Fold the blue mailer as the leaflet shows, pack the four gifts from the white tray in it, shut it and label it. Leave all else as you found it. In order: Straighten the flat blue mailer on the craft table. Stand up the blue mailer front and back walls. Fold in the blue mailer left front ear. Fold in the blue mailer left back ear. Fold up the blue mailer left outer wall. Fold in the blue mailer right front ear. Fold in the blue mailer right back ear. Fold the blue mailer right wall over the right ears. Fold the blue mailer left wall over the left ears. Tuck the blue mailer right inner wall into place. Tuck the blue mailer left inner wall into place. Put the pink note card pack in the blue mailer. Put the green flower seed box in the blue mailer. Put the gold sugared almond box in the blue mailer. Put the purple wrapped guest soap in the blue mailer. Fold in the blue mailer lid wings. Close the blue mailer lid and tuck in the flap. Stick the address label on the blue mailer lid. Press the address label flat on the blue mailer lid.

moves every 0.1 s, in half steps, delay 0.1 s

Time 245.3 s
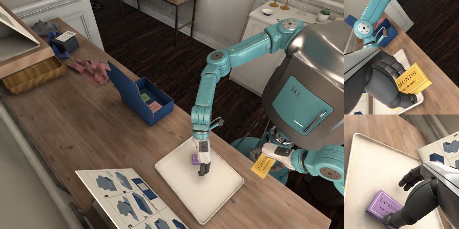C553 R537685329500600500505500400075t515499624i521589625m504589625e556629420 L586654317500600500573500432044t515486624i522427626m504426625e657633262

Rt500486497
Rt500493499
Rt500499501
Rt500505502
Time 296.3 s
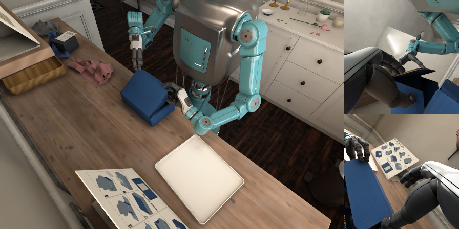C553 R468644433504592462494462408087t515496624i522598626m504597625e461663518 L501660403421534552508589454052t515484624i521419626m504415625e598668401

R522508476529526497500t500498500
R522508476529526497500t500497500i500503500m500503500
R521508474529524499500e495472420 Lt500499501
R521510474529524499500t500497499i500503499m500504500e483458428
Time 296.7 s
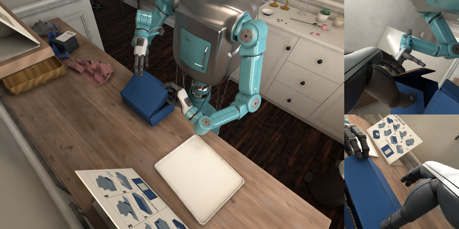C553 R472646429501598481475482405094t515492624i521602625m504601625e460659501 L501660403421534552508589454052t515484624i521419626m504415625e598668401

R520512477529524497500m500503500e474450439
R517526480524520497500t500497499i500502499m500503500e479462461 L498502501
R514540483518516498500e488478481
R508532491510510499500e494492495
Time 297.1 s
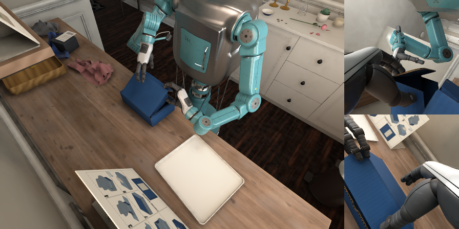C553 R477651425501600500460501408096t515490623i521600626m504604625e456651492 L501660403421534552508589454051t515483625i521419626m504415625e598668401

R501514497 Lt499499499
R500502500
hold
Lm499503501
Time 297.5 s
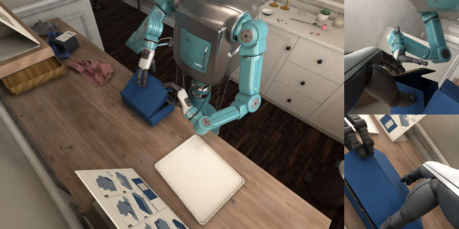C553 R477654424501600503457503410096t515489623i521600626m504605625e456651492 L501660403421534552508589454051t515483624i521419626m504415625e598668401

R499502498500498500500t500504501i500500499m500496500
R497510499498494501500t500509502i500501500m500498500e491498511
R497516499498492501500t500505501i500503499e487498519 L507490489499500498500
R497516499498490501500t500505500i500501499m500495500 L524466469497500497500t500499500m501503499
